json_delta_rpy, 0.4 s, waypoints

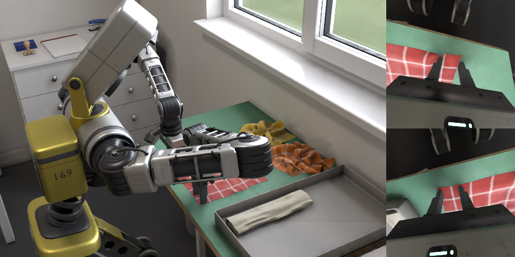R 299 -98 14, 1 0 -100, 1 100 0, 37. L 301 96 14, 1 0 -100, 0 100 0, 38. Base. Camera -151 -1078 875, 35 79 -50, 90 -44 -5

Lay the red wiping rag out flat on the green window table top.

{"right": {"position": {"x": -0.5, "y": -2.6, "z": 6.0}, "rotation": {"roll": 0.0, "pitch": 0.5, "yaw": 0.0}}, "left": {"position": {"x": -1.4, "y": 2.3, "z": 7.0}, "grip": 0.34}}
